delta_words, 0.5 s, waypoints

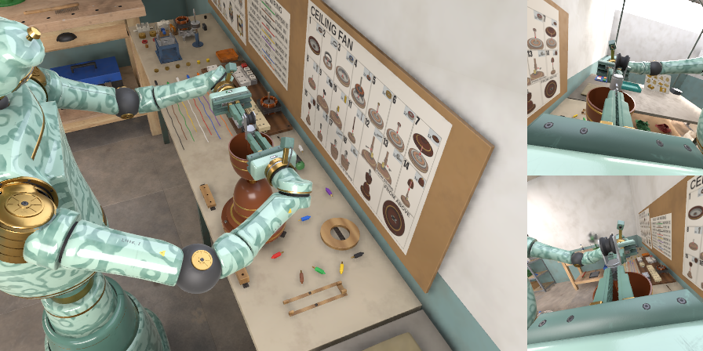R -27 731 892, -44 -2 90, 90 1 44, 10. L -62 739 980, 37 -1 -93, -93 0 -37, 2. Base. Camera 1103, 0 70 72, 100 1 0

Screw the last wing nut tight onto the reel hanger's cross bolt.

R down 1 away 1 tipaway 0 close 10 L right 3 near 14 close 2 B500500500
